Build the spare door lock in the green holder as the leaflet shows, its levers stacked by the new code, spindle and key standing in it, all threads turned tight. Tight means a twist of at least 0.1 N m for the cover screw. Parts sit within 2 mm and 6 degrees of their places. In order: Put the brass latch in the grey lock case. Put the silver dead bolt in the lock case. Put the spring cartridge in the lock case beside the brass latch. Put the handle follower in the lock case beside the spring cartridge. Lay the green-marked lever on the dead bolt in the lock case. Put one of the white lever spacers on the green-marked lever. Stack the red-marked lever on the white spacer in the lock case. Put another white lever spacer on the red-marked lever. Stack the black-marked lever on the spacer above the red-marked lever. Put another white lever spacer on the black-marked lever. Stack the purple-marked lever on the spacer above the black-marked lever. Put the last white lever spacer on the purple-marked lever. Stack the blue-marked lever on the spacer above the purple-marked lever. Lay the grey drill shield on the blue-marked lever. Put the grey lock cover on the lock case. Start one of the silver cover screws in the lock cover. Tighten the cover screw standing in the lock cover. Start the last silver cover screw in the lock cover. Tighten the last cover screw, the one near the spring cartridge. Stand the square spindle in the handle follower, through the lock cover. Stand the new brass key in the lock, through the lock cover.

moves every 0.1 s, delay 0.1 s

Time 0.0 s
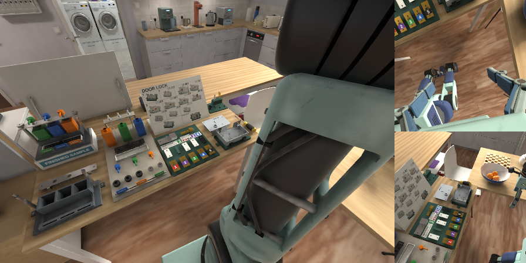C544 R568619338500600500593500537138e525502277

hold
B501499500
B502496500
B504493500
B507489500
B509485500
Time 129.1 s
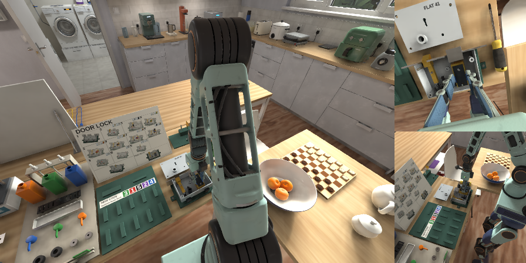C544 R502673352501600500587499549034e508521323

R487487516500477500540
R481492525500465500540
R477497530500457501540
R474500532500453501540
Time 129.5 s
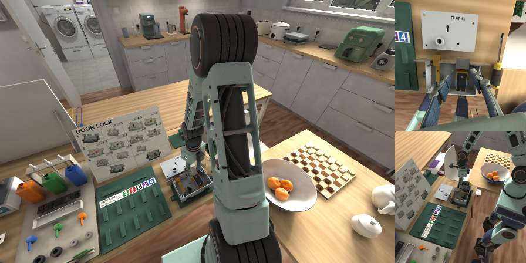C544 R496668360501600500561499580065e510520322

R474500533500452501540e502515519
R475500532500454501535e502516518
R478500528501460501500e505516517
R481503524501465501500
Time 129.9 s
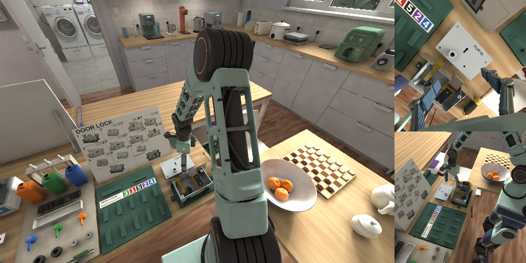C544 R486668374500600499495501600121e512526330

R484506521501470501500
R487512516501477501500
R492517509501486501500
R496517504501493500500
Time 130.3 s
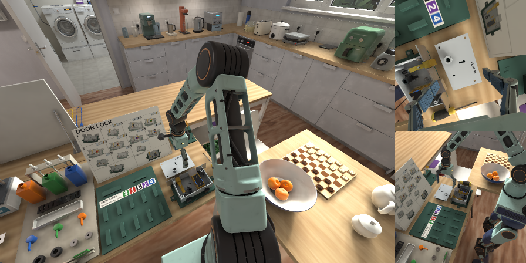C544 R479672382500600499456501590121e513534337

R498512502
R500507500
hold
hold
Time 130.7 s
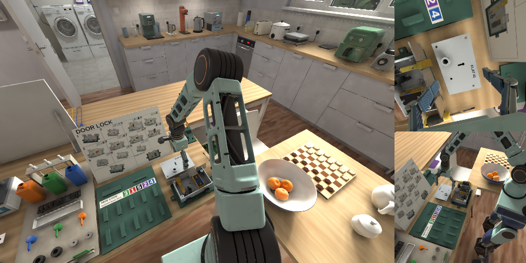C544 R479677383500600500452500588121e512538340

hold
hold
R500506501500500500496
R500512501
R500515500
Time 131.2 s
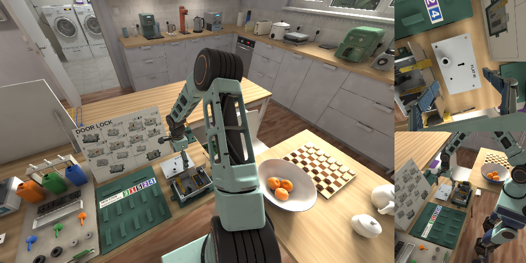C544 R479677383500600500452500588120e511539341

R500514499
R500511500
R500507500
R500503500
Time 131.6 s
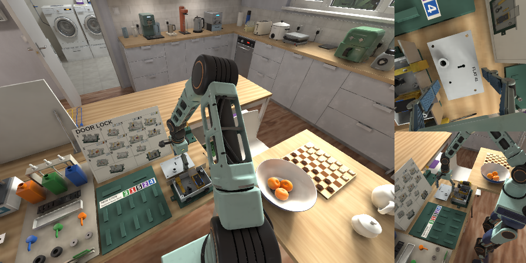C544 R479683383500600500452500588117e510542343

R500501500
hold
R500500500500500500460
R500500500500500501460
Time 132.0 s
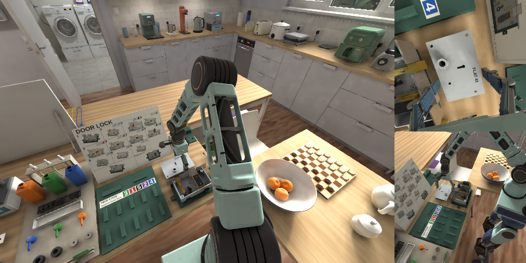C544 R479684383500600500452500588117e510543343

R500500500500500501460
R500500500500500500460
R500500500500500500490
R500500500500500500490
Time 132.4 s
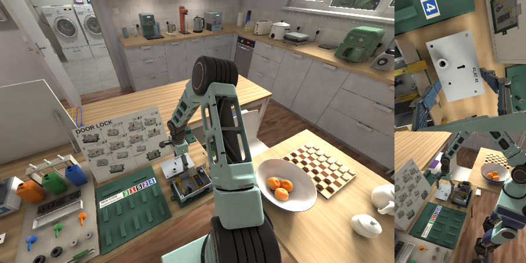C544 R479684383500600500452500588108e510543344

R500500500500500500490
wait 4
R500493500
R500484500
R501471499
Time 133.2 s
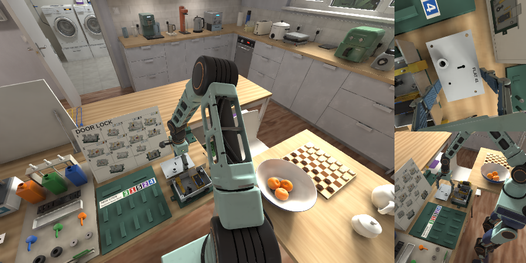C544 R479683383500600500452500588108e510542343

R504464496
R511466487
R518473476
R524485468
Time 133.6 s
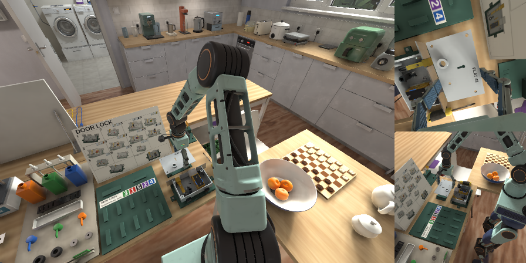C544 R481671381500600501452499588108e514533336

R526494466
R525499469
R521501473
R514507481
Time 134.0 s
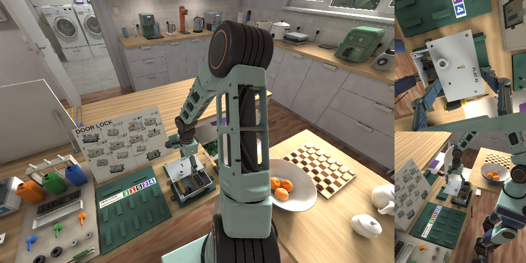C544 R491667367499600501452499588108e520524328

R509511489
R505511494
R501507498
hold
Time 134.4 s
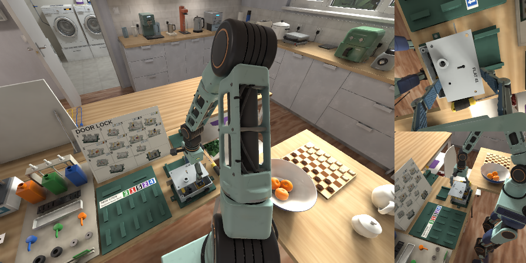C544 R496671361500600500452500588108e520524328

hold
hold
R504499493
R507500487
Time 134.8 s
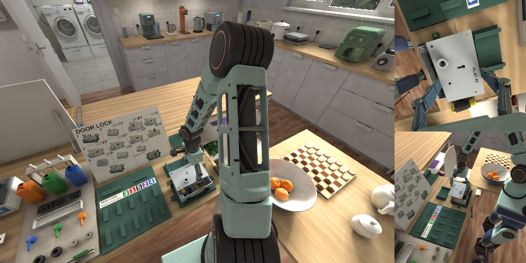C544 R496672361500600500452500588108e519524328

R510501483
R509501484
R506504489
R503506494
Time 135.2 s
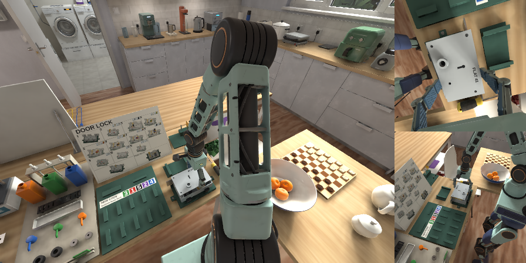C544 R499673354499600501452499588108e520522326

R501507497
R501505499
R500502499
R499500498
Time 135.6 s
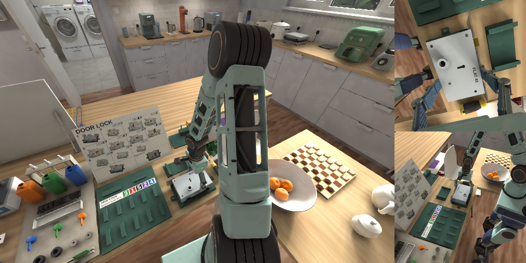C544 R500676353500600500452500588108e518524328

hold
hold
R500500499500500500510
R500500499500500500505
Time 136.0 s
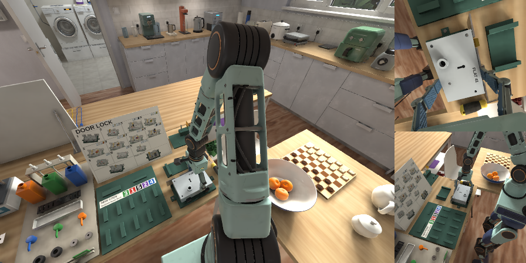C544 R500676353500600500452500588108e518524328

hold
hold
R500499500
R500492500
R500484503500499500460
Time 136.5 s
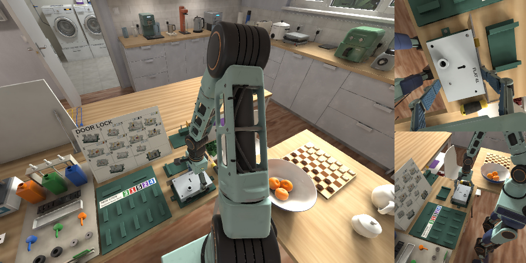C544 R500676352500600500452500588113e518524328

R497480516500496500460
R494483531500492500460
R491491544500490500460
R490498551500489500460
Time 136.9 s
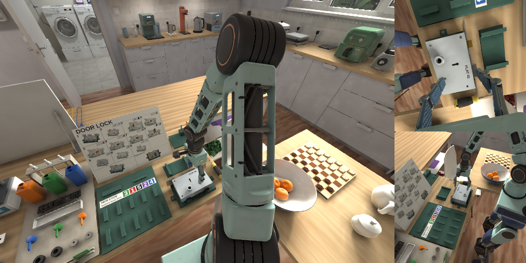C544 R499669359500600500447500585083e523522326

R490501553500488500460
R490500554500487500468
R489500553501487501500
R489500555501487501500
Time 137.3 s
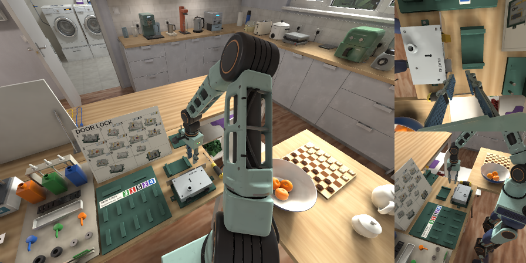C544 R495668382500600499433501574025e526532336

R490501553501487500500
R490501553502488500500
R490500553502488500500
R491500552501488500500
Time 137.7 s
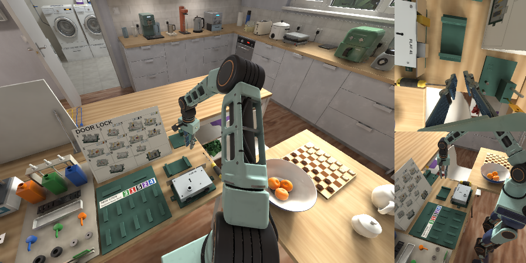C544 R490668405500600499419501559022e526546346

R491501548501489501500
R492503541501491501500
R495509529502493500500
R496514518502496500500
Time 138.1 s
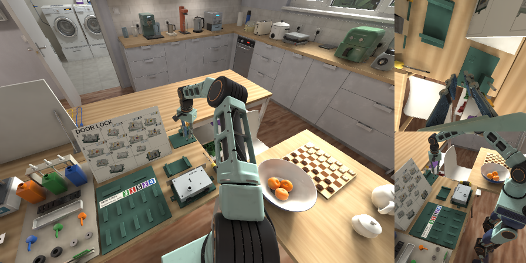C544 R487669425500600498411500545022e521563354

R499513509
R500509504501499500500
hold
hold
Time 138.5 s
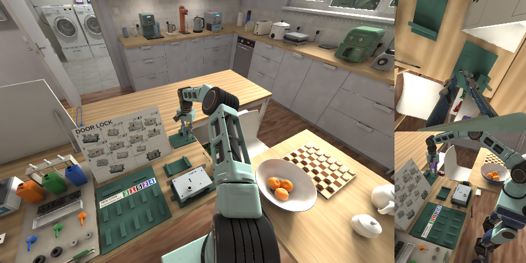C544 R486674430500600499409500541022e518571356

R500500500
R500500500
R500501500500500500496
R499506499500498500500
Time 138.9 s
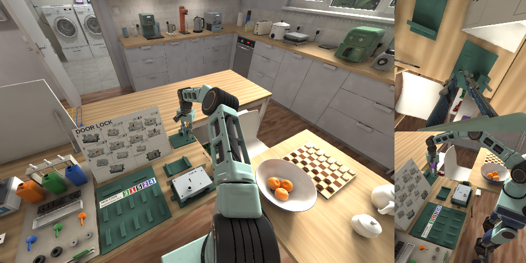C544 R486674430500600500409500541022e518571356

R499511499500496500500
R499514499500496500500
R499514500
R500511500
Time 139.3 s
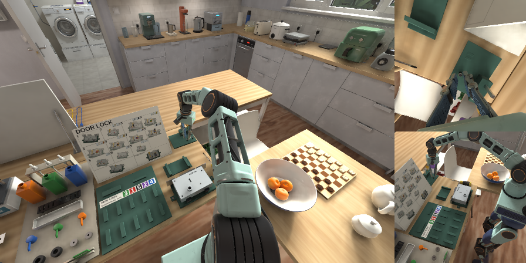C544 R485679430500600499407500537018e518574357

R500507500
R500503500
R500501500
hold
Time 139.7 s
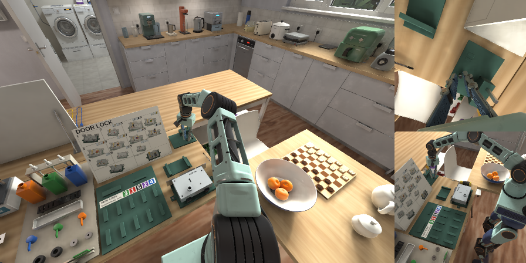C544 R485682430500600500407500537018e517576357

R500500500500499500482
hold
hold
hold
hold
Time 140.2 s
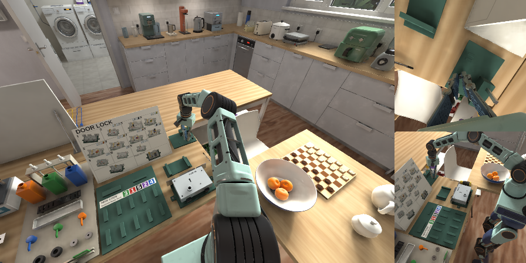C544 R485682430500600500407500536010e517576357

hold
hold
hold
R500492500
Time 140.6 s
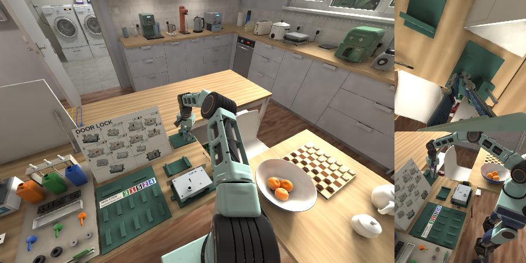C544 R485682430500600500407500536009e517576357

R500483500
R501472498
R502466494500499500500
R507470481500494500500
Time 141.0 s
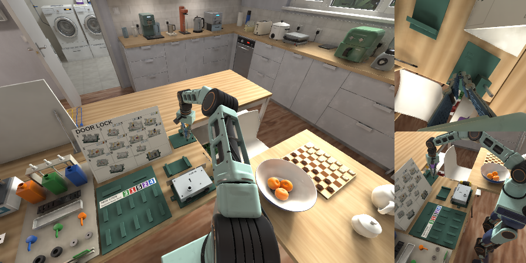C544 R485675430500600500407500536009e518571356

R511480466500489500500
R515490456500486500500
R517496452499485500500
R517500450499485500500
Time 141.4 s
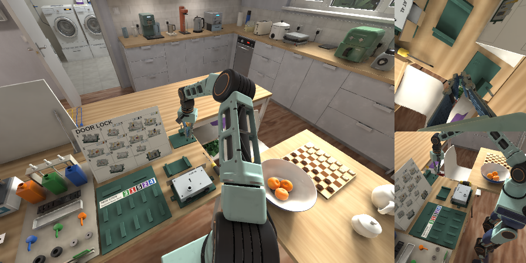C544 R490665417500600501403500523009e527553350

R517500450499485500500
R517500451499485500500
R517500451499485500500
R516500452499485500500
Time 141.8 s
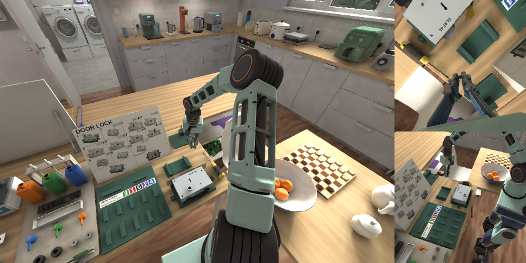C544 R497665396500600501400500500009e536539340

R515500454499486500500
R514500459499488500500
R513500466499490500500
R510500472499491500500
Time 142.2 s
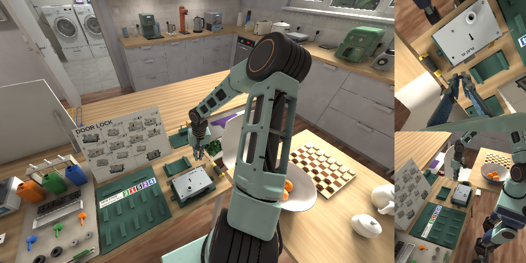C544 R504665376500600501402500480009e541529331

R507501479499493500500
R504503487499496500500
R502504494
R501503498
